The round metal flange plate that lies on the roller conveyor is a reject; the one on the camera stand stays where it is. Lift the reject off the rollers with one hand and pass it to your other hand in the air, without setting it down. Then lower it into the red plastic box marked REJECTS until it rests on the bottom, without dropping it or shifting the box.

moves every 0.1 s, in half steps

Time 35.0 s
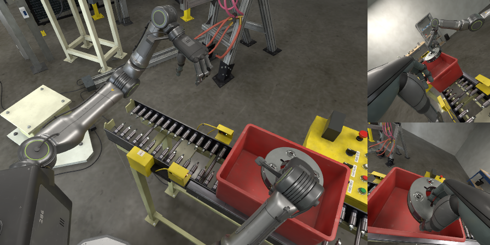C550 R577679337490599512575499566035t513512650i526571648m506557643r485573643l477540574e505670269 L512651427519597482429526565085t520534638i529426645m508438639r486429640l478460574e435671447

R505486516505528492500
R505486516503526493500
R505486516503526493500
R507486515503526493500
R507484515503528491500
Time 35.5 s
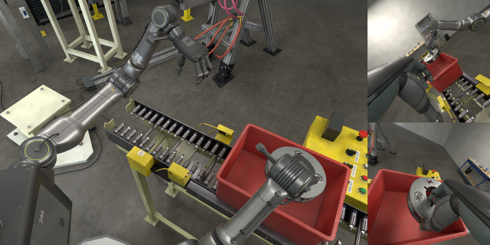C550 R579680341491599513587502549035t513512650i526571648m506557643r485573643l477540574e502669274 L512651427519597482429526565085t520534638i529426645m508438639r486429640l478460574e435671447

R505484516503528491500
R505486516502526492500
R504484514502524492500
R503482512502522492500
R501482509502518492500
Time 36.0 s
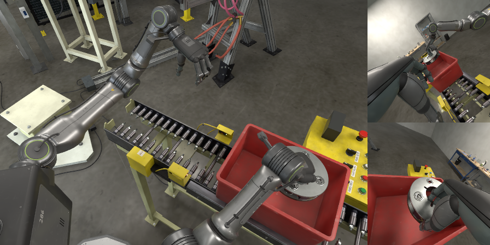C550 R582682346492599514595503532035t513512650i526571648m506557643r485573643l477540574e500665279 L512651427519597482429526565085t520534638i529426645m508438639r486429640l478460574e435671447

R502482506502514492500
R499480503502512492500
R498480501501510490500
hold
hold
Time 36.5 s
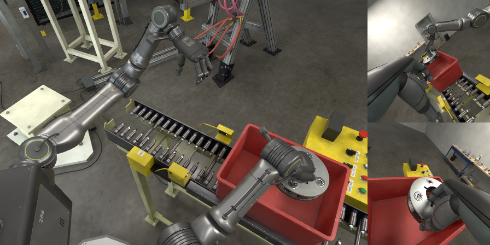C550 R583683347493599514597504524035t513512650i526571648m506557643r485573643l477540574e498660282 L512651427519597482429526565085t520534638i529426645m508438639r486429640l478460574e435671447

hold
R494490499501500487500
R497506502499500484500
R497526507496502483500
R499540510
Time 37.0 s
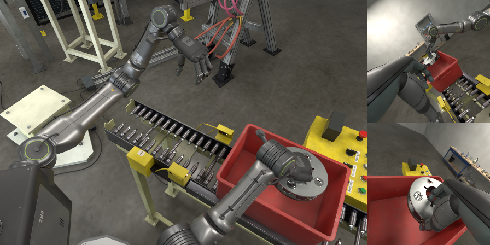C550 R583688348496599512597501524035t513512650i526571648m506557643r485573643l477540574e498665283 L512651427519597482429526565085t520534638i529426645m508438639r486429640l478460574e435671447

R500552512499502487500
R498558511
R497564509500500488500
R495564508
R496564505499502491500
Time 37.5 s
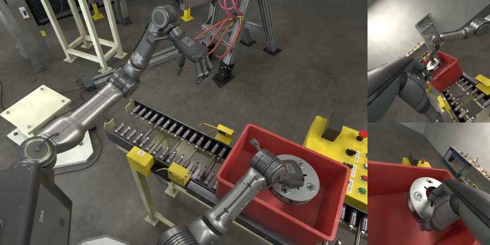C550 R584706352498599511597500523035t513512650i526571648m506557643r485573643l477540574e496677285 L512651427519597482429526565085t520534638i529426645m508438639r486429640l478460574e435671447

R494566506
R496564505
R494564506
R494558506502502492500
R495550503
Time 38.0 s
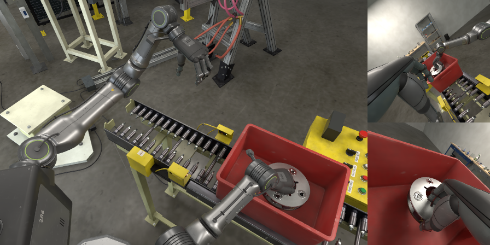C550 R584725354496599511598501522035t513512650i526571648m506557644r485573643l477540574e494685287 L512651427519597482429526565085t520534638i529426645m508438639r486429640l478460574e435671447

R496536500
R494524499501500490500
R494510499
R494500499
R496494498
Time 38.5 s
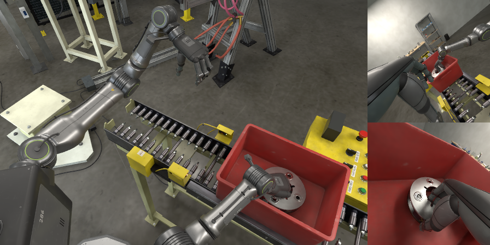C550 R584733355496599511598501522035t513512650i526571648m506557643r485573643l477540574e493688287 L512651427519597482429526565085t520534638i529426645m508438639r486429640l478460574e435671447

R495494496
R495496496
R495498496
hold
hold
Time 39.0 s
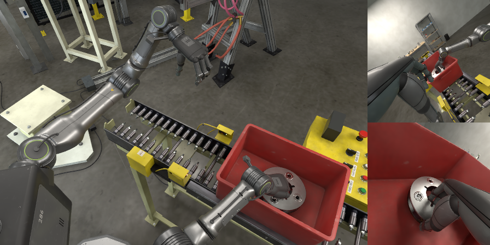C550 R585735355499599511598499522034t513512650i526570648m506557643r485573642l477540574e492690288 L512651427519597482429526565085t520534638i529426645m508438639r486429640l478460574e435671447

R494486494500500496500
hold
hold
hold
R493488493
R493492493
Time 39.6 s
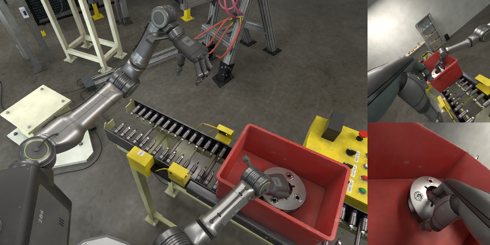C550 R585736355499599510598499522034t513512650i526570648m506557643r485572642l477540574e492690288 L512651427519597482429526565085t520534637i529426645m508438639r486429640l478460574e435671447

hold
hold
hold
Rt504495500i500506500m500512507r500508500
Rt513474496i499506500m500509503r501507499
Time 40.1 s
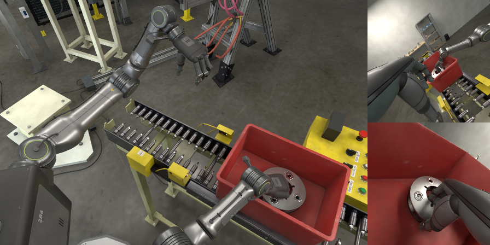C550 R585735355500599510598498522041t515509650i526573648m506562646r485576642l477540574e492690288 L512651427519596482429526565085t520534637i529426645m508438639r486429640l478460574e435671447

Rt514474495i498507499m501507500r503507498
R491514494497500507500t509478495i498507499m501507499r503506498
Rt496496499i499506499m501507499r503507498
Rt492507502i501509500m500509501r499510501
Rt493510502i501512501m499510502r497510503
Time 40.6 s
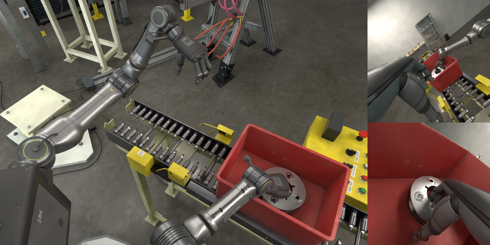C550 R585736356497600509598501522072t520490647i524585647m507574645r488589641l477540574e492680290 L511651427519596482429526565085t520534637i529426645m508438639r486429640l478460574e435671447

Ri501512501m498513505r497506503
Rt498504500i501507501m498513503r498503502
Rm499511501
Rm500510500r500500501
R488498493i500500501m500510500
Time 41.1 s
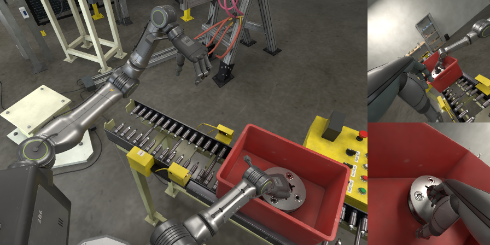C550 R585737355497600509598501522079t518496648i525595648m505592649r485594644l477540574e492680290 L512651427519596482429526565085t520535637i529426645m508438639r486429640l478460574e435671446

Rm501509500
Rm501505500
Rm501498501
R490496492m500493502
R490492492e500508496
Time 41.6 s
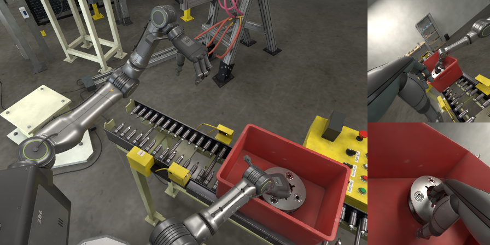C550 R585736356498600509598500522080t518496648i525595649m506593650r485594644l477540574e492679291 L512651427519596482429526565085t520535637i529426645m508438639r486429640l478460574e435671446

R489486490e502514492 L498496497
R491474489
R491458489502500499500m500499500
R489442490
R488432489
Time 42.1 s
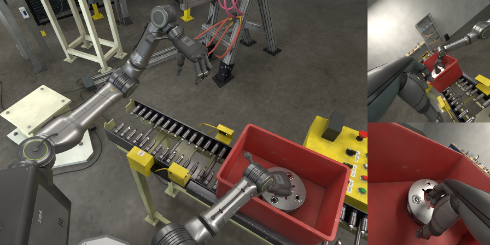C550 R585729355498599510598500522078t518496648i525595649m505590650r485594644l477540574e493683289 L512651427519596482429526565085t520535637i529426645m508438639r486429640l478460574e435671446

R491416487502498499500
R490406485
R492396484501496497500
R491392482
R490392480501496497500
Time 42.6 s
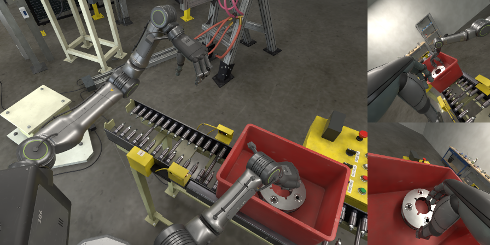C550 R584708353499599510597498523078t518496648i525595649m505589650r485594644l477540574e495679286 L512651427519596482429526565085t520535637i529426645m508438639r486429640l478460574e435671446

R490394480500496500500
R491394479500494500500
R491394479
R490400480501496497500
R493406481501496497500
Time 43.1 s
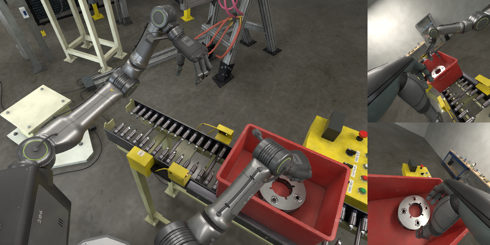C550 R584685349500599510596497526078t518496648i525595649m505589650r485594644l477540574e497665284 L512651427519596482429526565085t520535637i529426645m508438639r486429640l478460574e435671446

R492424484
R493438485
R492456488502498499500
R494470490
hold
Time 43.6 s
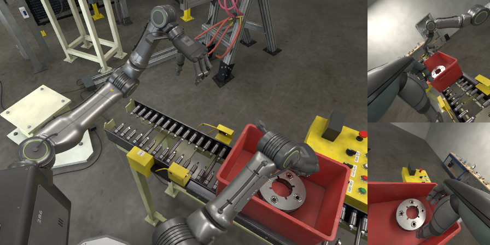C550 R583674348501599511596496528078t518496648i525595649m505589650r485594644l477540574e496655283 L512651427519596482429526565085t520535637i529426645m508438639r486429640l478460574e435671446

hold
hold
R492498495
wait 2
R494498494
hold
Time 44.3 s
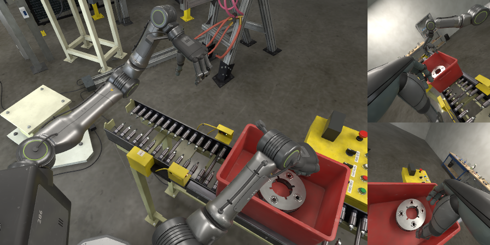C550 R583674348501599511596496528078t518496648i525595649m505589650r485594644l477540574e497655283 L512651427519596482429526565085t520535637i529426645m508438639r486429640l478460574e435671446

hold
hold
hold
hold
hold
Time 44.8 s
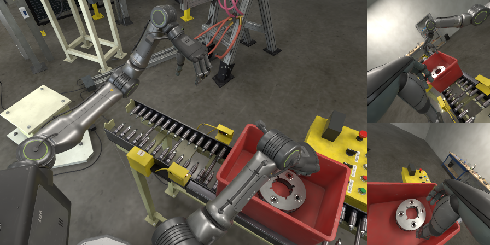C550 R583673348501599511596496528078t518496648i525595649m505589650r485594644l477540574e496655283 L512651427519596482429526565085t520535637i529426645m508438639r486429640l478460574e435671446

hold
hold
hold
hold
hold
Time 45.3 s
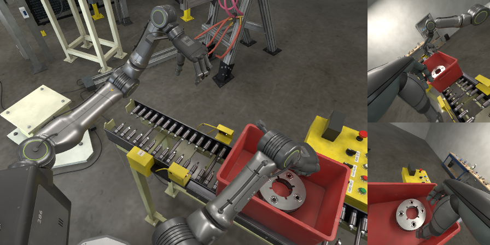C550 R583673348501599511596496528078t518496648i525595649m505589650r485594644l477540574e496655283 L512651427519596482429526565085t520535637i529426645m508438639r486429640l478460574e435671446

done
